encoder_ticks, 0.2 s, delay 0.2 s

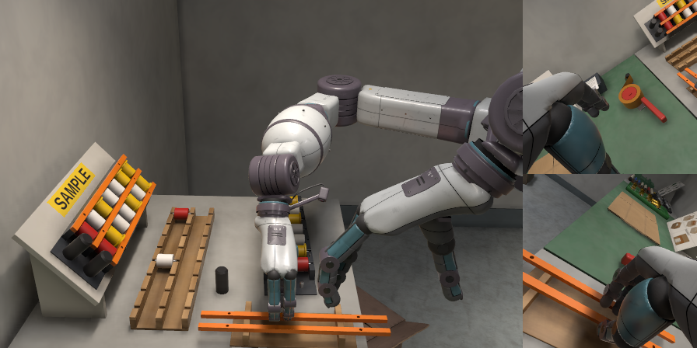R joints 124 33 -94 106 103 -49 -20, 650 98 63, 0 4 -100, 2 100 4, 19, tips 22 38 153, 34 78 155, 9 77 155. L joints 91 83 -16 130 88 -99 42, 520 398 334, 0 0 -100, -100 0 0, 119, tips 22 14 152, 30 -130 154, 6 -130 154. Torso joints 349. Base. Camera 654 929 726, 4 -91 -42, -100 -4 0
3457,2419,978,3257,3215,1492,1816,19,22,38,153,34,78,155,9,77,155,3085,2988,1868,3525,3053,924,2526,119,22,14,152,30,-130,154,6,-130,154,349,0,0,2048

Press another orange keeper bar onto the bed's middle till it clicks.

3448,2419,970,3255,3208,1505,1811,6,22,45,153,34,71,155,9,70,155,3087,2987,1868,3524,3053,923,2526,119,22,14,152,30,-130,154,6,-130,154,349,0,0,2048
